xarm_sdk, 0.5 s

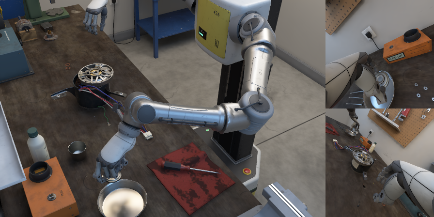R 515 -313 1069, 15 9 -98, 83 52 18, 39, tips 14 23 134, 25 78 136, 6 78 135, -12 79 131. L 767 405 982, 7 3 -100, -92 -39 -7, 30, tips 14 -18 124, 17 -80 124, 7 -48 68, -11 -47 60. Camera 959 1057 1810, -37 -66 -65, -87 49 0
right.set_servo_cartesian([514.7, -312.7, 1069.1, 169.7, 0.1, 122.2])
right.set_gripper_position(316)
right.move_thumb(14.1, 23.4, 134.3)
right.move_index(24.9, 78.4, 135.7)
right.move_middle(6.4, 78.0, 135.1)
right.move_ring(-11.7, 78.5, 131.4)
left.set_servo_cartesian([767.3, 405.1, 981.7, -175.8, 0.1, -67.1])
left.set_gripper_position(242)
left.move_thumb(14.2, -18.3, 123.7)
left.move_index(16.7, -79.6, 123.7)
left.move_middle(6.7, -48.4, 67.7)
left.move_ring(-10.7, -46.7, 59.9)

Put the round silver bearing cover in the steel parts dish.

right.set_servo_cartesian([514.6, -312.6, 1069.3, 169.6, 0.1, 122.2])
right.set_gripper_position(317)
right.move_thumb(13.9, 23.5, 134.3)
right.move_index(24.8, 78.6, 135.9)
right.move_ring(-11.7, 79.3, 131.2)
left.set_servo_cartesian([779.6, 444.6, 945.3, -175.0, -0.1, -62.3])
left.set_gripper_position(116)
left.move_thumb(15.0, -26.6, 122.5)
left.move_index(17.8, -71.1, 121.5)
left.move_middle(6.7, -47.9, 68.1)
left.move_ring(-10.7, -46.7, 59.8)
